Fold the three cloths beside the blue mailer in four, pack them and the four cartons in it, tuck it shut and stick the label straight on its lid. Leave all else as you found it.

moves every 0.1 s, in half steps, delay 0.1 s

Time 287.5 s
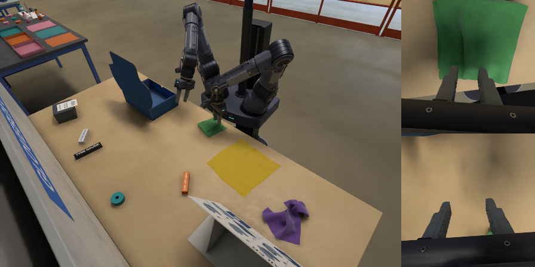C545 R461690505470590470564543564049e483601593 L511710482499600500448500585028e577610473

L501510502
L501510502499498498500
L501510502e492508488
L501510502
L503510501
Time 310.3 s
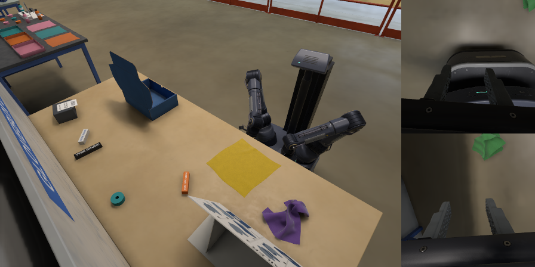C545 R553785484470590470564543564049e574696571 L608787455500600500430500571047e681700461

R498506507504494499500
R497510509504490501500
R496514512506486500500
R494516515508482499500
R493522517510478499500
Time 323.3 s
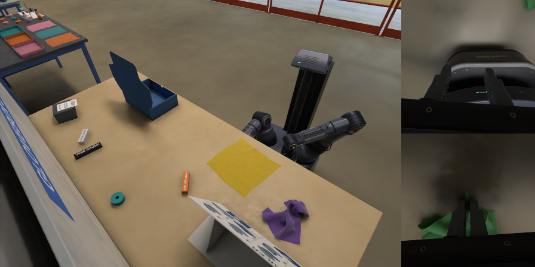C545 R507917462499600500411499546006e533799506 L608787455500600500430500571047e681700462

hold
R503506503502500499497
hold
R503506503500500500500
R501506504500500500505
hold
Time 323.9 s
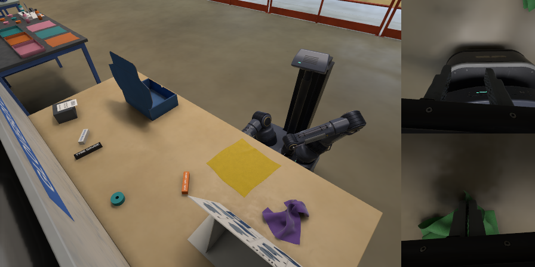C545 R507917462499600501411499546002e533799506 L608787455500600500430500571047e681700462

hold
R503506503500500500495
hold
hold
hold
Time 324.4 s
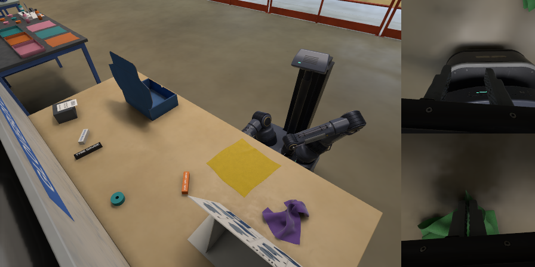C545 R507917462499600501411499546002e533799506 L608787455500600500430500571047e681700462

hold
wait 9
R504502505
R504496505
R504488505
R505476503
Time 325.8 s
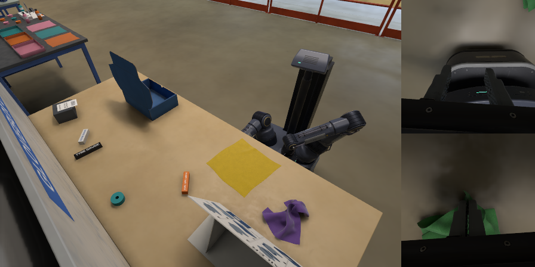C545 R508917463499600501411499546002e533798506 L608787455500600500430500571047e681700462

R508466504
R507458508
R510452511
R515448514499502498500
R519446519499504498500
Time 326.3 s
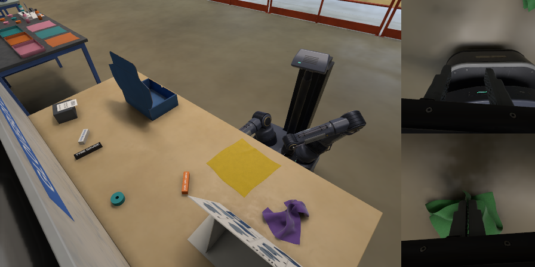C545 R510905465499600500411499546002e530782506 L608787455500600500430500571047e681700462

R523442526499506498500
R530444534500510500500
R536446541500514500500
R543448547500514500500
R543450549502514499500
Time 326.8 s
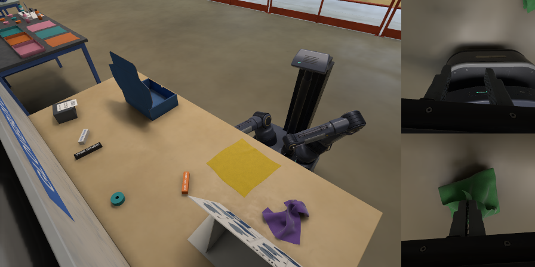C545 R519890475499600499416500555002e531761507 L608787455500600500430500571047e681700462

R543450547502516499500
R540446546500514500500
R535444541500510500500
R531440536
R530434534501502497500
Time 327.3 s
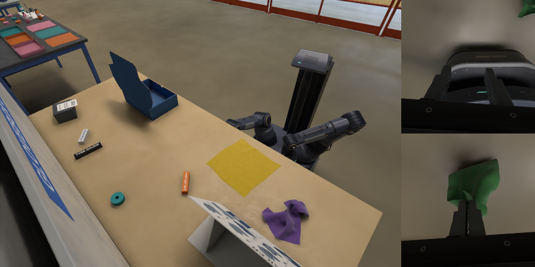C545 R530875486499600500423500563002e537742509 L608787455500600500430500571047e681700461

R530432532
R527432531
R526428529
R523428526
R522426522
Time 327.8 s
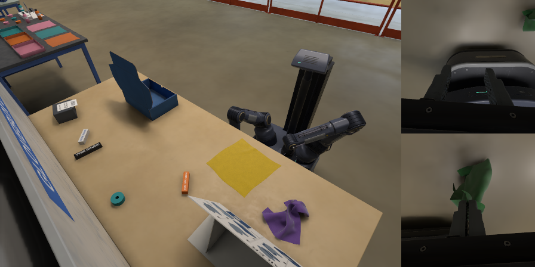C545 R537856494500600500423500563002e544723519 L608787455500600500430500571047e681700461

R518426517
R515424514
R513424513
R511426509
R509426510
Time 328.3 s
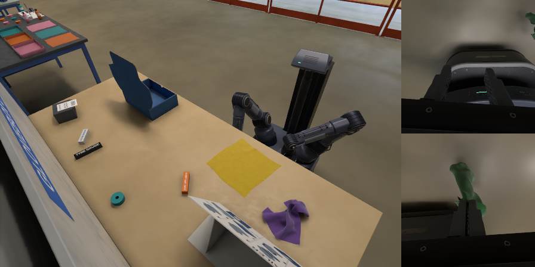C545 R541838498500600500423500563002e550711532 L608787455500600500430500571047e681700461

R509422508
R511422507
R509422508
R508422506
R508422504
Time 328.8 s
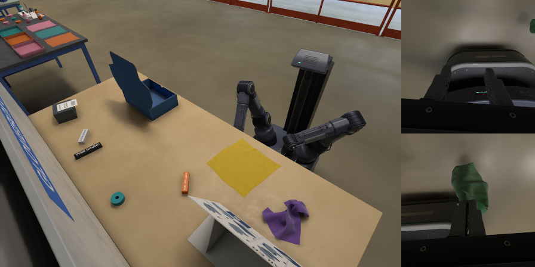C545 R543817500500600500423500563002e559701549 L608787455500600500430500571047e681700461

R505424503
R505426503
R505432503
R504440501
R504448501
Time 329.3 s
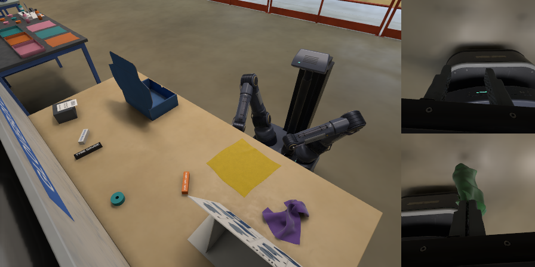C545 R544797501500600500423500563002e566698563 L608787455500600500430500571047e681700461

R504458501
R502464499
R500472500
R500480500
R500488500
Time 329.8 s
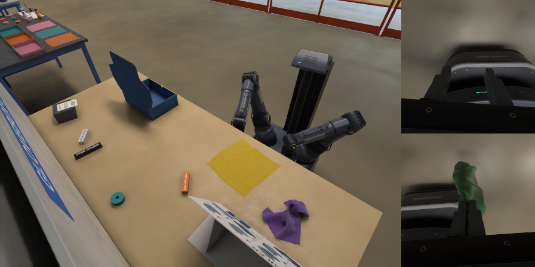C545 R545787500500600500423500563002e569698568 L608787455500600500430500571047e681700461

hold
hold
hold
hold
hold
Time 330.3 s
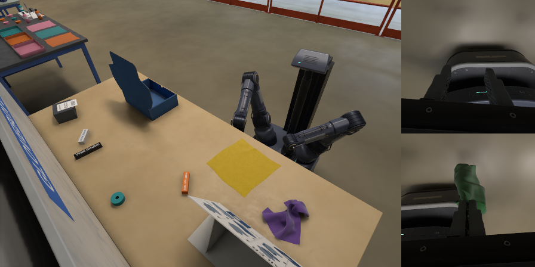C545 R545786500500600500423500563002e569698568 L608787455500600500430500571047e681700461

R503500501
hold
hold
R501498502
hold
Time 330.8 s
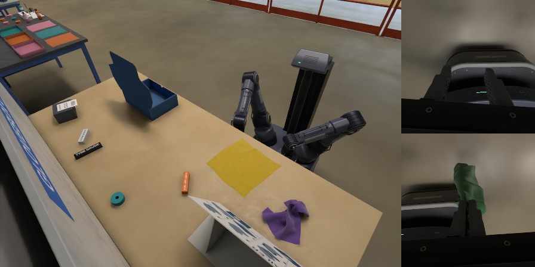C545 R545786500500600500423500563002e569698569 L608787455500600500430500571047e681700461

hold
hold
hold
hold
hold
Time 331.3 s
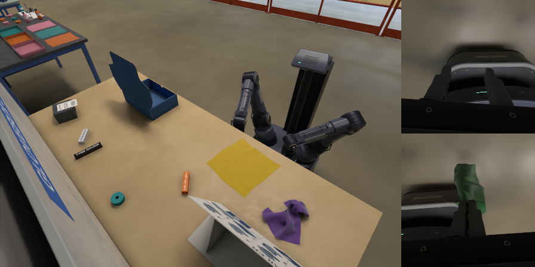C545 R545786501500600500423500563002e569698569 L608787455500600500430500571047e681700461

hold
hold
hold
hold
R500496500 L500496500
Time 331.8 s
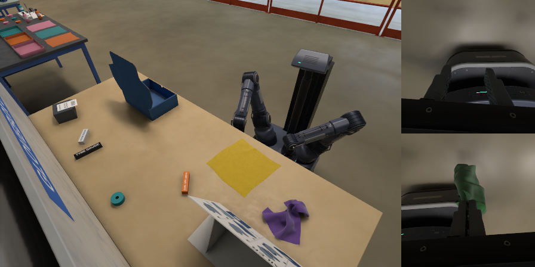C545 R545786501500600500423500563002e569698569 L608787455500600500430500571047e681700461

R500490500e498490501 L500490500e500490500
R501482502e498482501 L501482502e500482500
R501476502e500474500 L503476501e500474500
R502470499e500470500 L503470501e500470500
R502462499e500464500 L500462500e499464498
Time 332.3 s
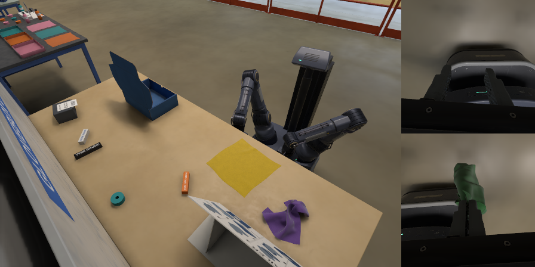C545 R545782501500600500423500563002e569694569 L608782455500600500430500571047e681697462

R501458502e500460500 L500458500e500460500
R501452502e501458502 L500452500e501458502
R500450500e501460504 L501450502e503460501
R500450500e501460502 L501452502e503460501
R500458500e500460500 L503458501e500460500
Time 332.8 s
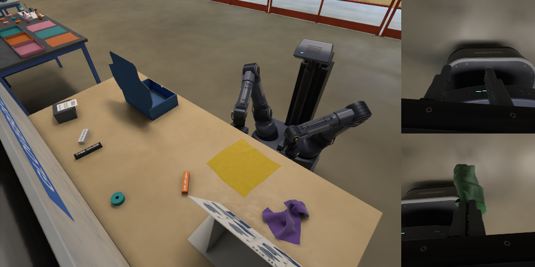C545 R545768501500600500423500563002e569681569 L608769455500600500430500571047e682684462

R503462501e500460500 L501462502e500460500
R503460501e500460500 L501460502e500460500
R500460500e500460500 L502460499e500460500
R500456500e500458500 L502456499e500458500
R501458502e500458500 L501458502e499458498
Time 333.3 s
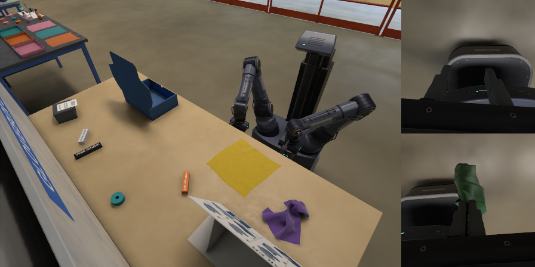C545 R545758500500600500423500563002e569673569 L608759455500600500430500571047e682675462

R501458502e500458500 L501460502e499460498
R500456500e500460500 L500458500e500460500
R502456499e500460500 L500456500e500458500
R503460501e500460500 L503460501e500460500
R501462502e500460500 L503462501e500460500
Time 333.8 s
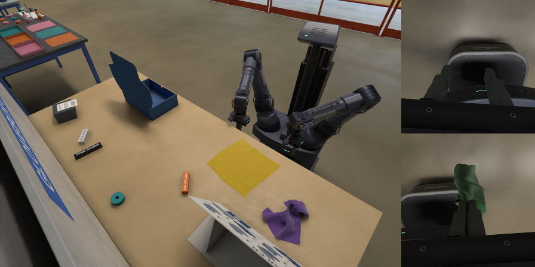C545 R545746500500600500423500563002e569659569 L608746455500600500430500571047e682662462

R501460502e500460500 L501460502e500460500
R501460502e500460500 L501460502e499460498
R502460499e499460498 L500460500e499460498
R502458499e500460500 L500456500e500460500
R500458500e500460500 L501456502e500460500
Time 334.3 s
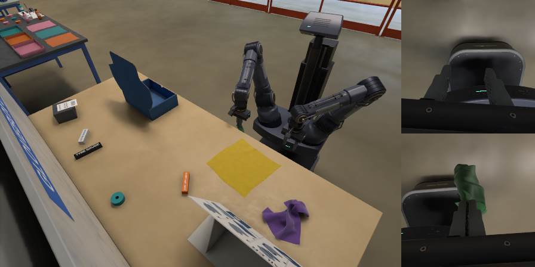C545 R545736500500600500423500563002e569650569 L608737455500600500430500571047e682653462

R501458502e500458500 L503458501e500458500
R501456502e500458500 L502458499e500458500
R501458502e500460500 L501460502e500460500
R502460499e500460500 L501460502e499460498
R503460501e500460500 L503460501e500460500
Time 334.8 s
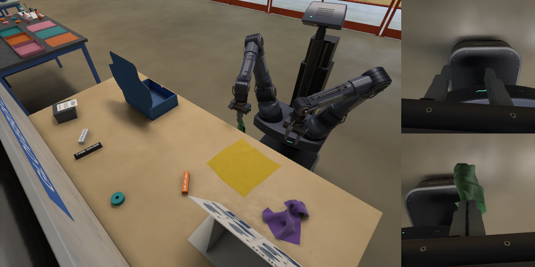C545 R545724500500600500423500563002e569637569 L608724455500600500430500571047e682639462

R501458502e500458500 L502458499e500458500
R501460502e500458500 L501460502e497460499
R500458500e499458498 L501458502e499458498
R502454499e500458500 L501456502e500458500
R503458501e500460500 L502458499e500460500
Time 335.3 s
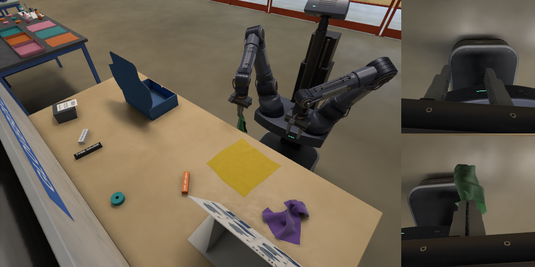C545 R545712500500600500423500563002e569626569 L608713455500600500430500571047e682628462

R501458502e500460500 L502458499e500460500
R501458502e500460500 L501458502e500460500
R501460502e500460500 L501460502e500460500
R503462501e499460498 L501462502e499460498
R502458499e500458500 L503458501e500458500
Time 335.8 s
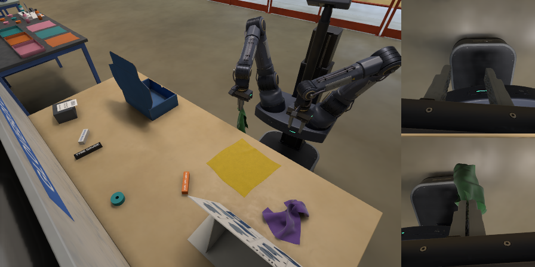C545 R545702501500600500423500563002e569617569 L608703455500600500430500571047e682619462

R502458499e500458500 L503458501e500458500
R501462502e499460498 L501462502e497460499
R501468502e499460496 L500468500e496460495
R501476502e497466497 L502476499e496468495
R503482501e499480498 L503484501e499480498
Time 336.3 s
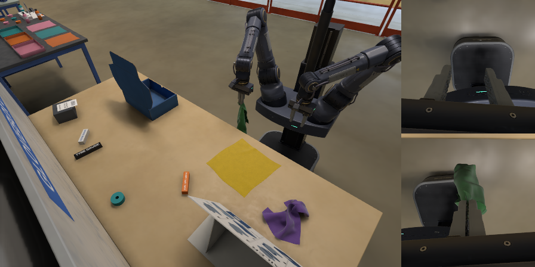C545 R545692500500600500423500563002e569604569 L608693455500600500430500571047e681606461

Re500492500 L501490502e500492500
R501494502
hold
hold
hold
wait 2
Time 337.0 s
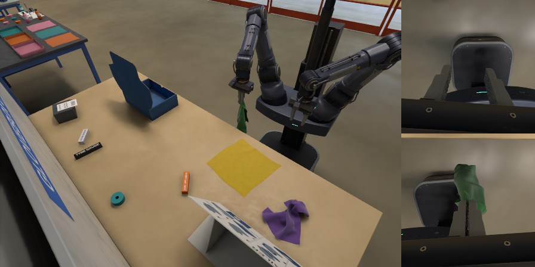C545 R545691501500600500423500563002e569603569 L608692455500600500430500571047e681605461

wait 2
B499496500
B496487500
B492476500
B489465500
B487457500
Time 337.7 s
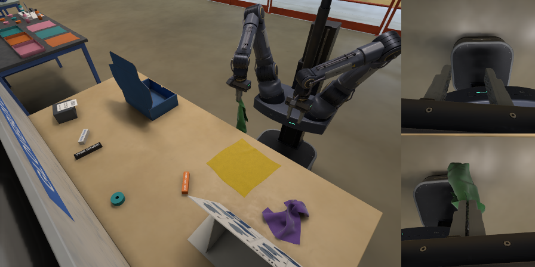C545 R541691507500600500423500563002e566603574 L604692462500600501430500571047e678605466

R499500503 B485450500
B483444500
B482440500
B481438499
B481439499
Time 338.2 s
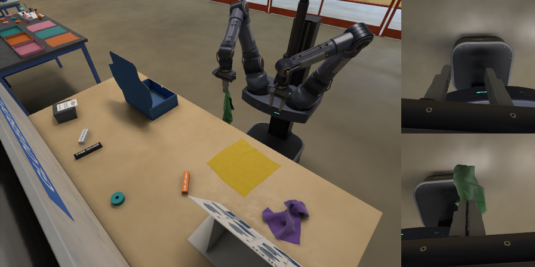C545 R521691536500600500423500564002e545603605 L585692491500600500430500571047e658605497

B482440500
B483444500
B485449500
B487457500
B489465500
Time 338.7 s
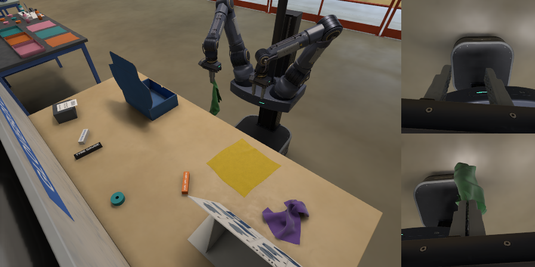C545 R504691562500600500423500564002e528603630 L568692517500600500430500571047e641605522

B492476500
B496487500
hold
hold
hold
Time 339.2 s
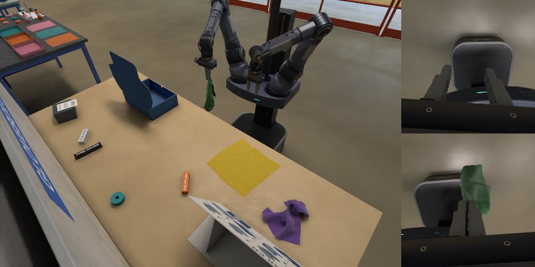C545 R501691568500600500423500564002e525603636 L564692522500600500430500571047e637605528

hold
hold
hold
R502496499
R503494497498500501500 L502500499499502504500
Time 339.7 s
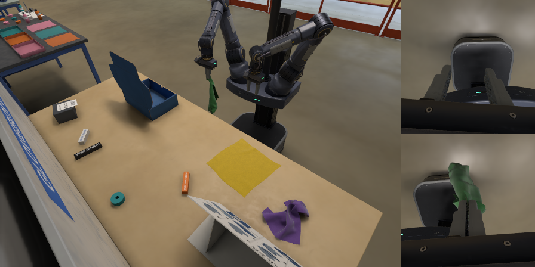C545 R501691568500600500423500564002e525603636 L564692522500600500430500571047e637605528

R505490496497500503500 L499500498500506506500
R506484494497500503500 L499500496499508509503
R505480490495500504500 L498500494498512513500
R506474487493500504500 L498500494499514517500
R510468484494500506500 L496500495500516519500
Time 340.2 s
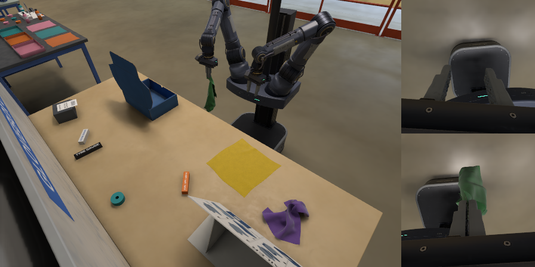C545 R502688565498600497423500564002e525603637 L563692521491600500436495577047e640605530

R511466482492500507500 L496500493499520521500
R510464480490500508500 L493500492498522526500
R512460477490500508500 L493500492498522526500
R512458477490500508500 L495498491499522528500
R512462477490500508500 L495498491500522525500
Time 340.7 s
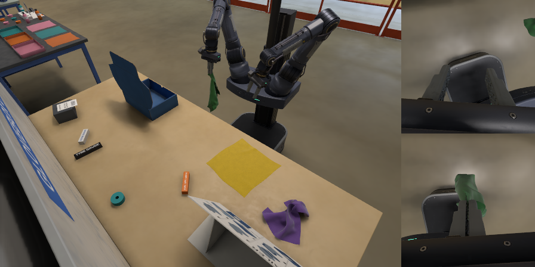C545 R504678559491599489423500563002e527603640 L561693519470595503455483587050e647604537

R512462477490500508500 L495500491498524526503
R513460477490500508500 L493500492499524528500
R514460479490500509500 L496498493499524528500
R513460477490500509500 L496498493498524526500
R513460477490500508500 L496498493498524526500
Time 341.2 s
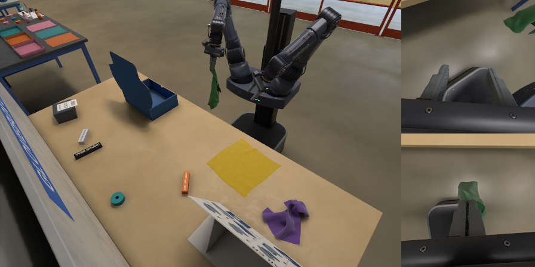C545 R508666552482596479423500563002e528603642 L560693516447584513483475595053e650603541

R512462477490500508500 L496498493498522526500
R512462479490500508500 L496498493499522528500
R514462479492500507500 L496498493499524528503
R515460476492500507500 L498496492496524527500
R515462476492500507500 L498496492496524527500
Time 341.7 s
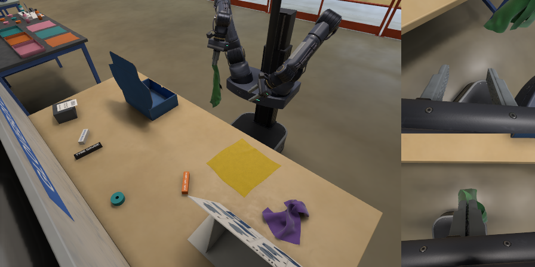C545 R511657546477593471423500563002e528603642 L558692514432570524507474596053e649604537

R516462478492500507500 L498498494499524528500
R513462477492500507500 L498498494499524528500
R513462477492500507500 L498496494499522528500
R516462478492500507500 L499496496498522526500
R516462478492500507500 L499496496498522526500
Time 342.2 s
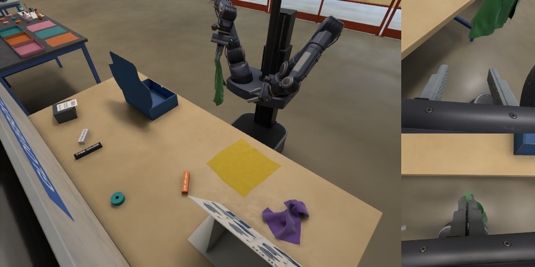C545 R515645539470588464423500563002e528602638 L557692511423550540536482592056e648610524

R517462475491500505500 L499496496498524526503
R516464478491500505500 L500496494498522526500
R515466480492500507500 L501498496497520524500
R513470483494500506500 L499498498499518521500
R512476486495500504500 L499496498499516517500
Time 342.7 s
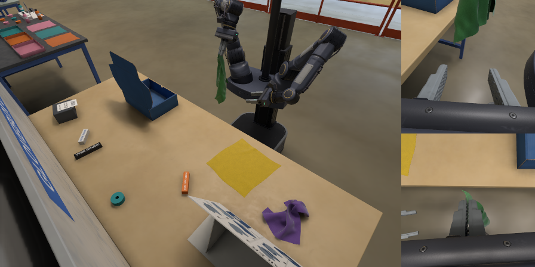C545 R519636532465584458423500563002e528602633 L557691510423533555556494582059e648618511

R509480489495500504500 L501496497500512513500
R506484492 L502498499499510511500
R503488497 L501500502501506508500
R504494499498500501500 L501498502499504504500
R503496501 L501498502
